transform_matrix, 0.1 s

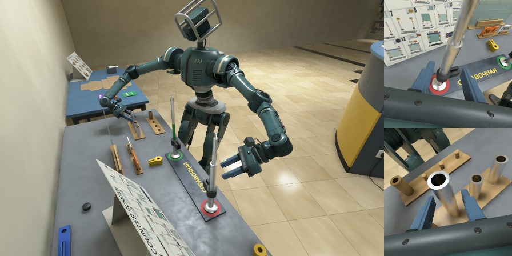R 396 -292 81, -52 64 -57, 79 62 -1, 48. L 547 543 226, 51 -64 -57, -78 -63 1, 48. Base. Camera 1015 795 721, -64 -56 -52, -66 75 0
right matrix: -0.341 0.786 -0.516 0.396 0.451 0.618 0.644 -0.292 0.825 -0.013 -0.565 0.081; gripper: 0.048
left matrix: 0.365 -0.776 0.514 0.547 -0.440 -0.631 -0.639 0.543 0.820 0.007 -0.572 0.226; gripper: 0.048
base: 0.000 0.000 0.000

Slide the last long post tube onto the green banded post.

right matrix: -0.342 0.786 -0.515 0.393 0.450 0.618 0.644 -0.287 0.825 -0.011 -0.565 0.077
left matrix: 0.366 -0.776 0.514 0.547 -0.440 -0.631 -0.639 0.543 0.820 0.008 -0.572 0.226
